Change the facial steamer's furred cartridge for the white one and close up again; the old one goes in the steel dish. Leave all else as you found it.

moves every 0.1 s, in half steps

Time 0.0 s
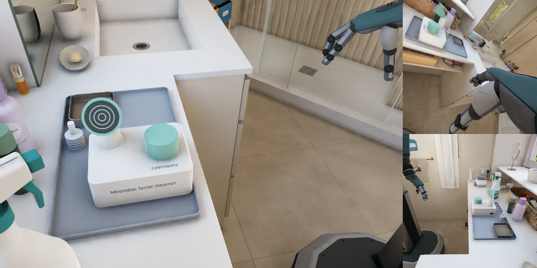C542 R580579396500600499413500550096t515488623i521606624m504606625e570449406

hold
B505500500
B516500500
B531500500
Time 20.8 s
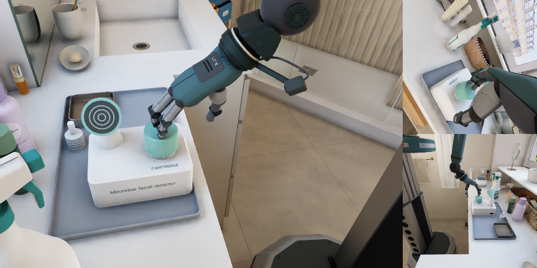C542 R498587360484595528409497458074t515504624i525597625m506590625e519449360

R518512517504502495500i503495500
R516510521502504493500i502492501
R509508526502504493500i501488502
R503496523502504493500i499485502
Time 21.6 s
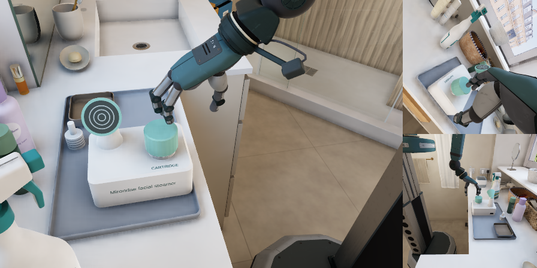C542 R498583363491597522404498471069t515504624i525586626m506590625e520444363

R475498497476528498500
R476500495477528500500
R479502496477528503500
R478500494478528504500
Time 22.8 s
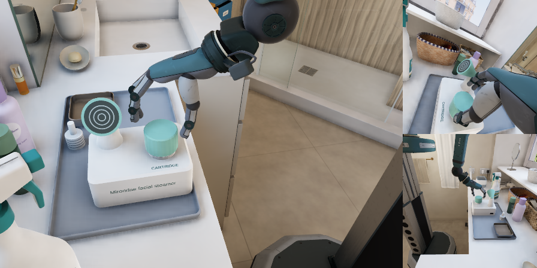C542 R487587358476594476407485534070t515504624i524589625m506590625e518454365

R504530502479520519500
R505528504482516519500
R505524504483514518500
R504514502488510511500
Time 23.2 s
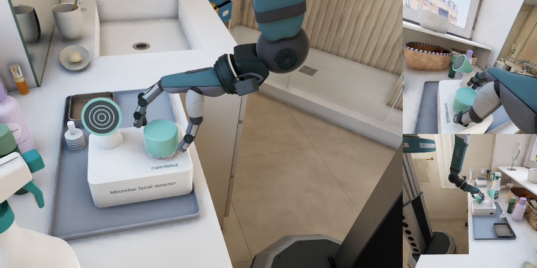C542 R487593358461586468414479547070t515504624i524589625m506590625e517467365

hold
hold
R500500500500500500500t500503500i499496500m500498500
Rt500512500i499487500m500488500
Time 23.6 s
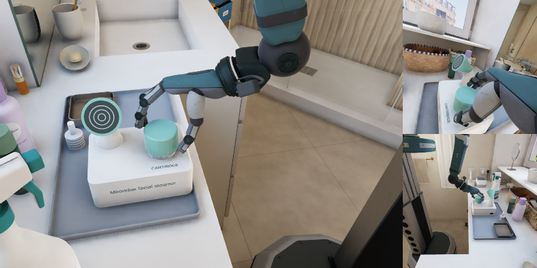C542 R487593358460586467415479548067t515506624i524587625m506589625e516469366

Rt500512500i500487500m500488500
Rt500511500i500492500m500488500
Rt500501500i500499500m500501500
Rt500507499i499496500m500499499
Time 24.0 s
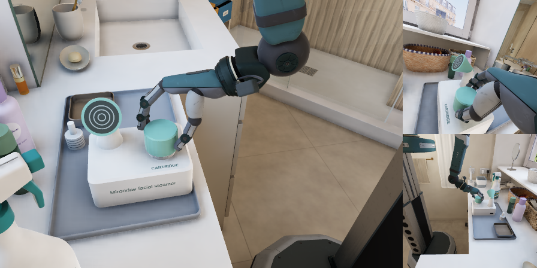C542 R487593359460586467415479548055t515512625i524582625m506581626e516469366

Rt501513498i499493499m500496498
Rt501515498i499491499m500493498
Rt501515498i499489499m500491498
R500500500506496498500m500492499
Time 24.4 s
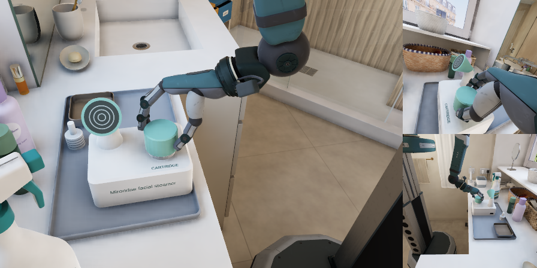C542 R487593358461586467415479548052t516514624i524582625m506581625e516469366

R499498498512490493500
R499498498518486491500t500515498
R499498498521482491500
R499496498523480490500
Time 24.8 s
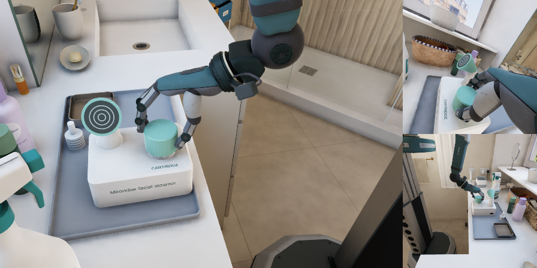C542 R487593358470592476409479535052t516514624i524581625m506580625e517465365

R499498498524480492500
R499498498521482494500
R499498498516486495500
R500496500510490497500
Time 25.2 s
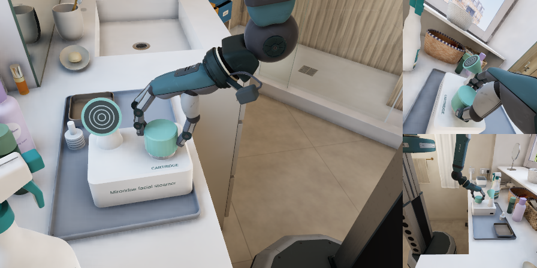C542 R487593358477596486404480520052t516514624i524581625m506580625e517461364

R501492502
R501492502
R501492502
hold
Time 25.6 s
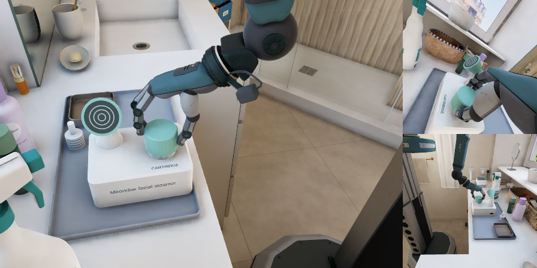C542 R487592358477596487404480519052t516513624i524581625m506580626e517460364

hold
R500494500507494500500t499516498
R500494500514486499500
R502496499518482501500
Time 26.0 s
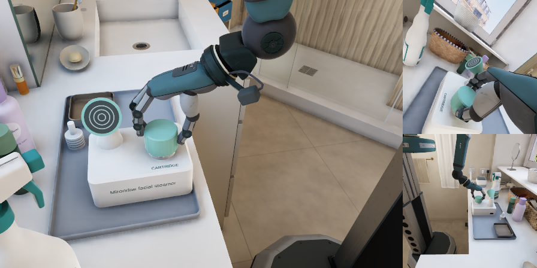C542 R487592358479597492403480511052t516513624i524580625m506580626e517459363

R500498497520480500500
R500498497522480499500
R502500499521480501500
R502500499518482501500
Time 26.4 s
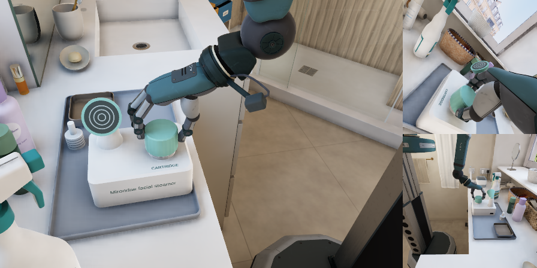C542 R487592358479598504402479493052t516513624i524580625m506580626e517459362

R502500499514486502500
R500498500508492501500
R501494502
R501494502
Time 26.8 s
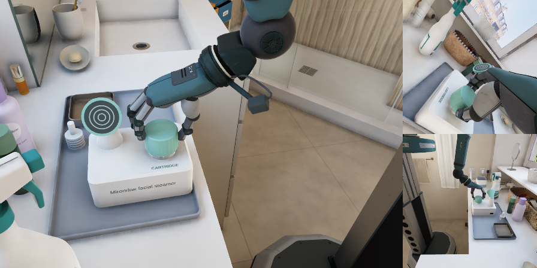C542 R487592358479597508403480487052t516513624i524580625m506580626e517458361

R501494502t498516498
hold
hold
R500496500507494502500
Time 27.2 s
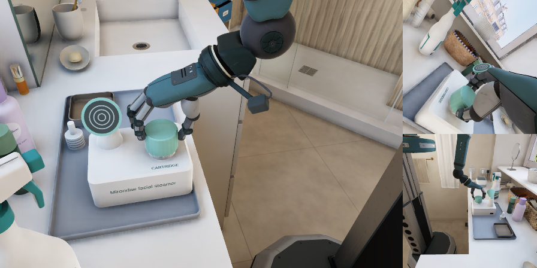C542 R487592358479597509403480487052t515513624i524580625m506580626e517458361

R502496499514486505500
R502498499519482505500
R502500499520480507500
R503500498520480507500
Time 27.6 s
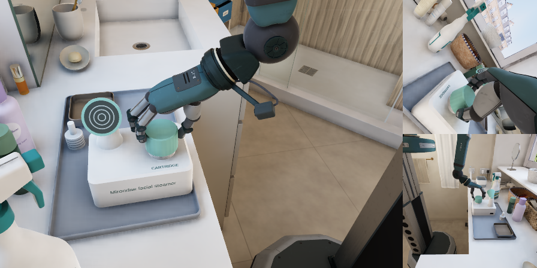C542 R487592358473594519407479471052t515513624i524580625m506580626e517459360

R503502498522480509500
R503502500519482508500
R503502500515486506500
R500500500508492504500
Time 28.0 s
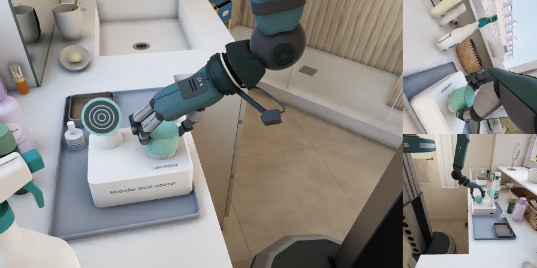C542 R487592358466590527412479457051t515513624i524579625m506580626e517462359

R500496503
R500496503
R501498502500500500500
Rt501516498i499493500m500492498
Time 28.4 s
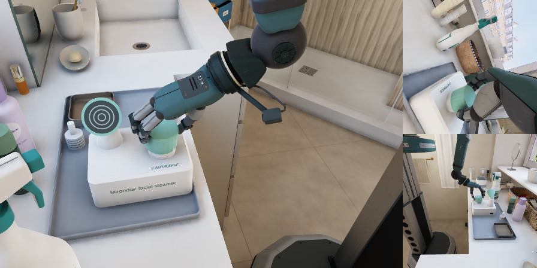C542 R487591358465590528412479457051t514513624i524579625m506580625e517461359

hold
hold
R500498503492506496500
R498496504485514494500
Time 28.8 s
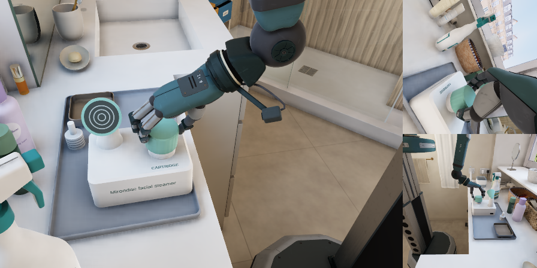C542 R487591358468591525410479461051t514513624i524579626m506580625e517461359

R495494504480518493500
R497488502480520493500t502516498
R500470503484516495500
R498452507489512496500
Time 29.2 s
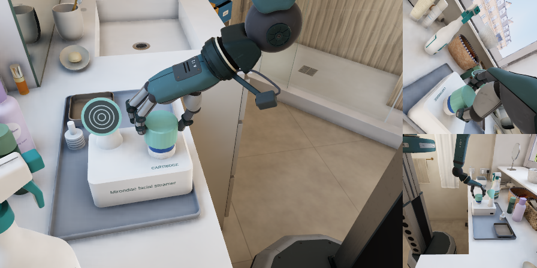C542 R487587358475595516405479475051t515513624i524579626m506580625e518455360

R494460532494512499500
R489484561500516500500
R484516578500518500500
R481538585500520500500
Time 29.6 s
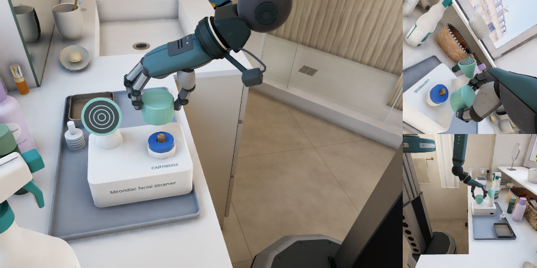C542 R484586371477596518403479488051t515513624i524579626m506580625e519451369

R484546585500520500500
R484546585500520500500
R484546588500518500500
R484548588503518500500
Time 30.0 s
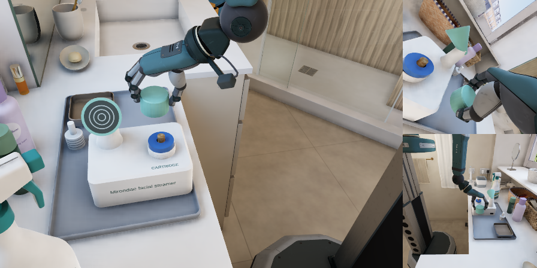C542 R480596390480596521402479502051t515513624i524579626m506580625e519461381

R484548585501516502500
R486550578500516500500
R493554550500510500500
R497556522
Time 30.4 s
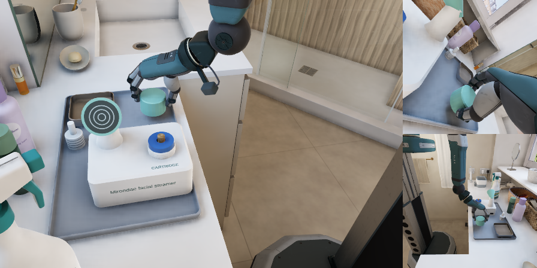C542 R478608404482596523403479511051t515513624i524579626m506580625e521473390

R500546507
R501530502
R503514500500500500500
hold
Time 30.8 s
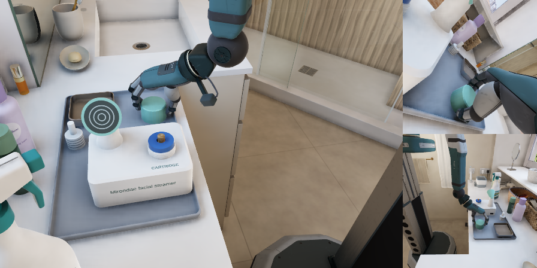C542 R478613404482596523403479512051t515514624i524580626m506580625e522480391

hold
hold
Rt501508499i499496499m500496499
Rt500499500i500499500m500499500
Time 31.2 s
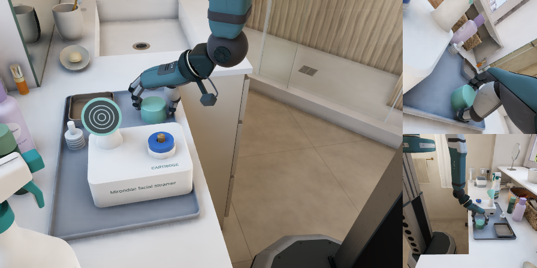C542 R478613404482596523403479512052t515514624i524581625m506581625e522480391

R499506498t500498500i500502500m500502500
Rt500496500i500504500m500504500
Rt500497500i500504500
Rm500502500
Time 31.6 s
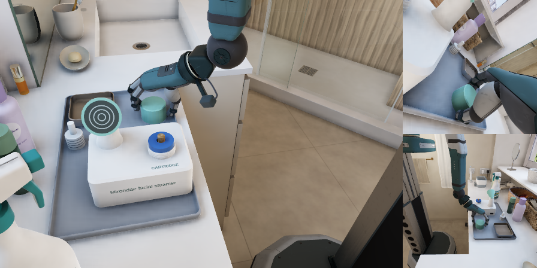C542 R478614404482596523403479512060t515510624i524585625m506585625e522481391

Rt500498500
hold
hold
hold
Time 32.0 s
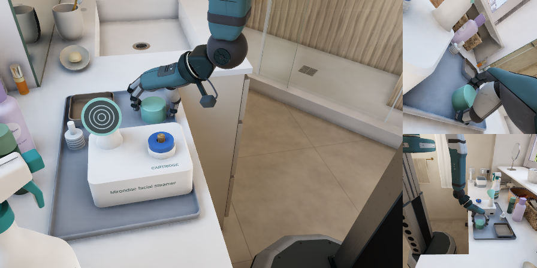C542 R478614404482596523403479511061t515509624i524585626m506585625e522481390

Rt501499500
hold
R500488500
R500468500
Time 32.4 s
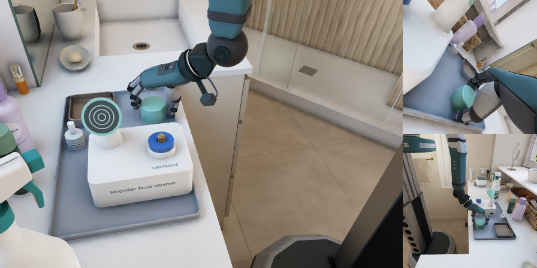C542 R478612404482596523403479511062t515508624i524585626m506585625e522480390

R502448493497500500500
R506430478493500498500
R509434456486502495500
R513454435481502495500
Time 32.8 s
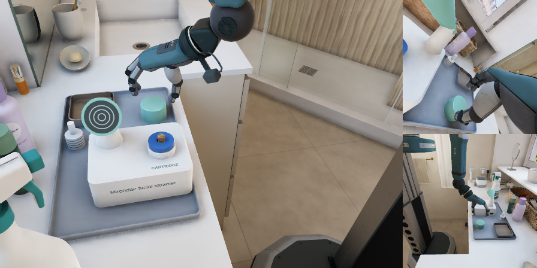C542 R479599397484597516403482514062t515508624i524585626m506585625e520465388

R517470419478502491500
R516474415478502491500
R516474415478502491500
R517476414478502491500
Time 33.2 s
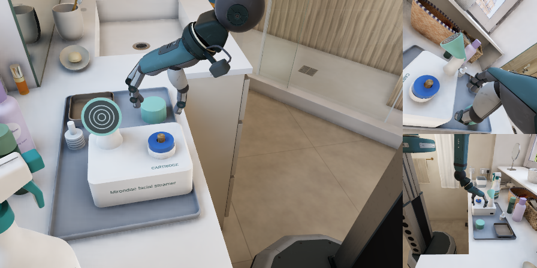C542 R484593378491600500402491518062t515508624i524585626m506585625e519456378

R517476414480502493500
R514476416481502492500
R511478429484502492500
R510484447489502496500
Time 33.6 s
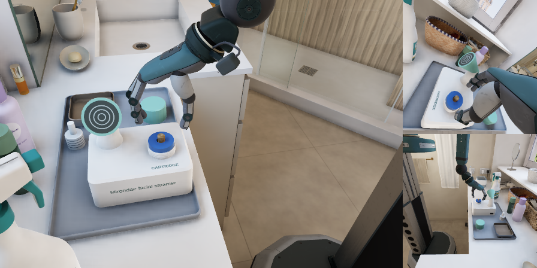C542 R487588362496599488402499520062t515508624i524585626m506585625e519449367

R506490465493500498500
hold
hold
hold
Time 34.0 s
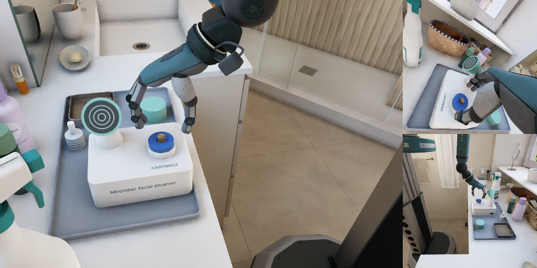C542 R488587358497599486402500520062t515508624i524585626m506585625e519448364

hold
R498512501t500503500i500499500m500499500
R497524502500502500500t500509500i500497500m500496500
R497532502t500504500i500499500m500499500
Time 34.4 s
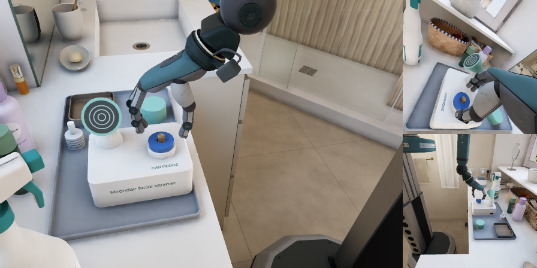C542 R487591359497599486402500521055t516513624i524584626m506583625e519450364

R496532501500500500500t500509500i500495500m500495500
R499528498t500498500i500498500m500499500
R499520498i500499500
R500510500
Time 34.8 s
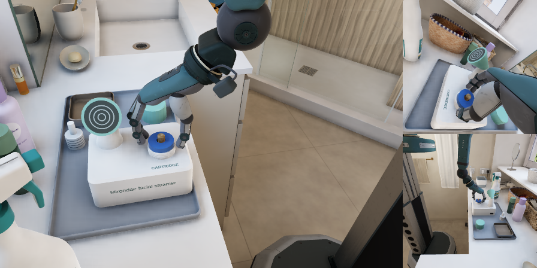C542 R487596358497599486402500520053t515513624i524581626m506581625e518456364

hold
hold
Rt500506500i500494500m500494500
Rt500512500i500488500m500488500
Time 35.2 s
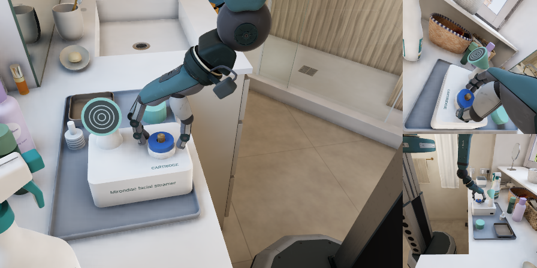C542 R487596359497599486402500520048t515515624i524578626m506578625e517457364

Rt500512500i500488500m500488500
Rt500510500i500492500m500489500
Rt500502499i499498499m500499499
Rt501508498i499496499m500497498
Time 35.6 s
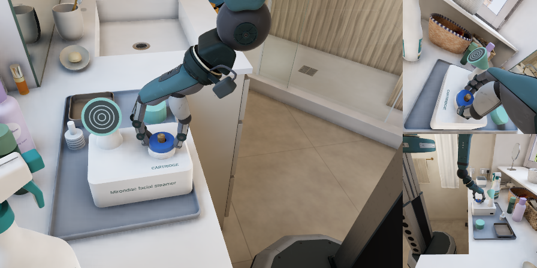C542 R487596359497599486402500520039t515518625i524573626m506573626e517456364

Rt501514497i499494498m500495497
Rm500494498
R500498500t501515497i499491498m500492497
R500482500m500492498
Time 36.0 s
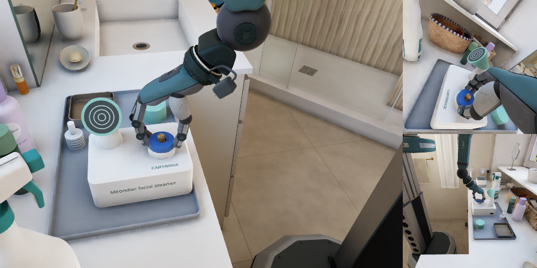C542 R487596359497599486402500520038t515520624i524573625m506573625e517456364

R500462503
R494440512500504500500
R487430525500506500500
R472446552500512500500
